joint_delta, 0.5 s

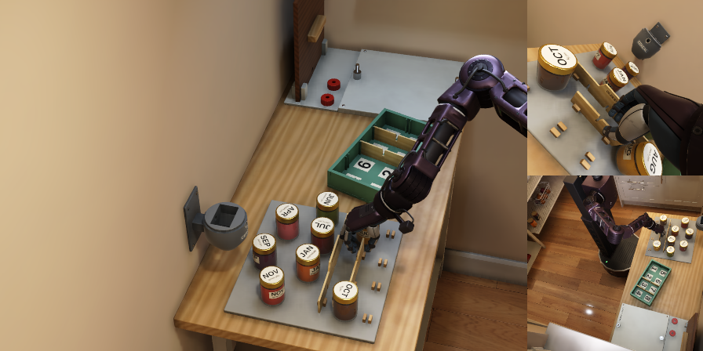R joints 98 36 -122 117 42 -51 84, 487 -58 74, -1 0 -100, 94 34 -1, 17, tips 13 24 104, 18 54 106, 3 53 105, -11 55 102, -23 56 92. Torso joints 691. Base. Camera 37 1151 1417, 37 -66 -66, -89 -45 -4

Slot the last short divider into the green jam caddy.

R464491488481444510528486t500507500i500490499m500493500r500491500l500491500 T499 B500500500
